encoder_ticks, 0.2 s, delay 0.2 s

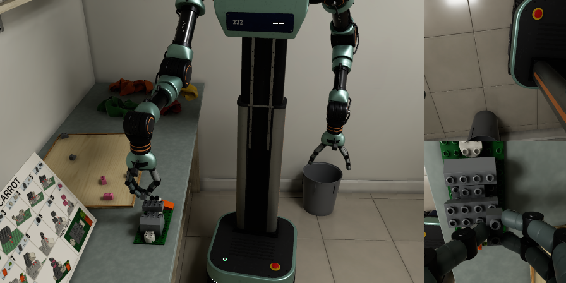R joints 31 5 57 2 -88 80, 577 -292 932, 0 -5 -100, 13 -99 4, 9, tips 0 -14 145, 12 13 146, -12 12 147. L joints -52 13 102 10 -50 93, 66 300 787, 0 0 -100, 0 -100 0, 126, tips 0 75 145, 12 -74 147, -12 -74 147. Torso joints 916. Base. Camera 1544 147 1681, -85 -19 -49, -21 98 -2
2404,2104,2691,2066,1051,2956,9,0,-14,145,12,13,146,-12,12,147,1462,2193,3206,2167,1477,3107,126,0,75,145,12,-74,147,-12,-74,147,916,0,0,2048

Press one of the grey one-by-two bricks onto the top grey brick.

2417,2095,2638,2048,1083,2939,0,0,12,131,12,-6,138,-12,-8,137,1462,2193,3206,2167,1477,3107,126,0,75,145,12,-74,147,-12,-74,147,916,0,0,2048
